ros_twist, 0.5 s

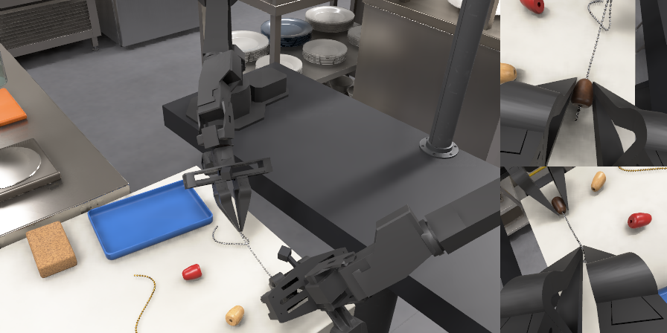R 383 -26 49, 26 62 -74, 93 -38 1, 2. L 397 93 11, -4 -69 -72, -100 5 0, 20. Camera 783 475 644, -52 -61 -59, -76 65 0

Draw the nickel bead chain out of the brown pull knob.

right_twist: {linear: {x: 0.007, y: -0.122, z: 0.057}, angular: {x: 0.05, y: -0.03, z: -0.14}}
right_gripper: {position: 0.002}
left_twist: {linear: {x: 0.001, y: -0.001, z: 0.000}, angular: {x: 0.00, y: 0.00, z: 0.00}}
left_gripper: {position: 0.010}
